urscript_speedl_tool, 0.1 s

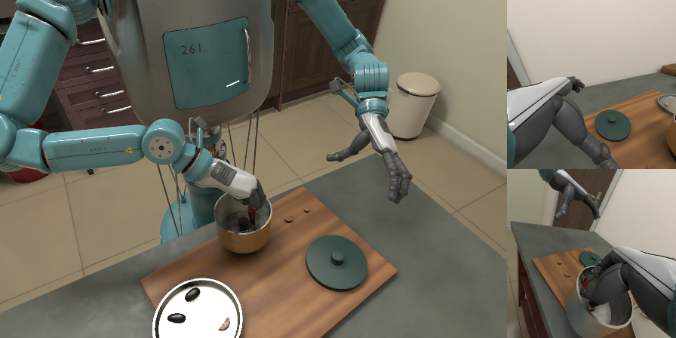R -2 537 444, 29 94 17, 85 -17 -50, 6, tips 15 31 124, 16 61 125, 7 44 67. L 204 482 453, -45 77 -46, -52 19 83, 96, tips 15 36 107, 21 -129 107, 4 -130 108. Base. Camera 633, 0 70 71, 100 0 0

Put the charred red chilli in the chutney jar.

speedl(in_tool([0.000, 0.000, 0.000, 0.00, 0.00, 0.00]), a=5) # right
rq_move(249) # right
set_thumb([-0.001, -0.010, 0.004]) # right
set_index([0.000, 0.000, 0.000]) # right
set_middle([0.000, 0.000, 0.000]) # right
speedl(in_tool([0.000, 0.000, 0.000, 0.00, 0.00, 0.00]), a=5) # left
rq_move(0) # left
set_thumb([0.000, 0.000, 0.000]) # left
set_index([0.000, 0.000, 0.000]) # left
set_middle([0.000, 0.000, 0.000]) # left
set_base([0.000, 0.000, 0.00])
